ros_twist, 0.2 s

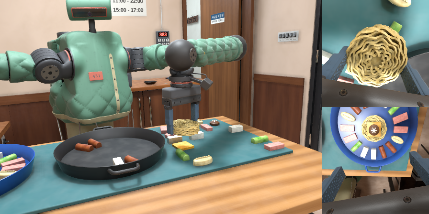R 535 -569 291, 0 0 -100, 0 -100 0, 110. L 777 -34 91, 0 0 -100, 0 -100 0, 83. Base. Camera 1332 -498 313, -80 56 -22, 58 81 -5

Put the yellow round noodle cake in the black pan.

right_twist: {linear: {x: 0.000, y: 0.000, z: 0.000}, angular: {x: 0.00, y: 0.00, z: 0.00}}
right_gripper: {position: 0.110}
left_twist: {linear: {x: -0.127, y: -0.180, z: 0.000}, angular: {x: 0.00, y: 0.00, z: 0.00}}
left_gripper: {position: 0.082}
cmd_vel: {linear: {x: 0.000, y: 0.000}, angular: {z: 0.00}}
